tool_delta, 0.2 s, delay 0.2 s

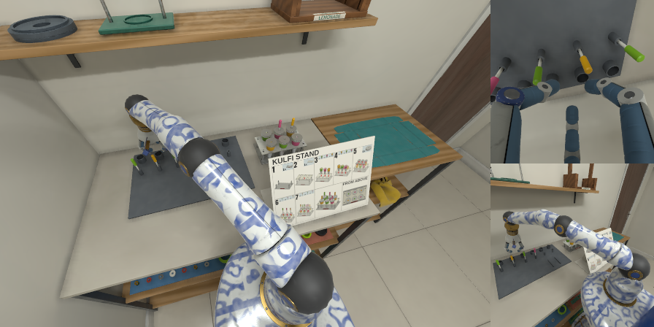R -378 603 595, -17 95 24, -88 -26 39, 38, tips 0 -27 146, 23 13 146, -23 13 147. Base. Head -14 50. Camera 763, 0 77 64, 100 0 0

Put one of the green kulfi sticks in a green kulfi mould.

R500500500500500500501t500500500i501500500m500500500 B500577501
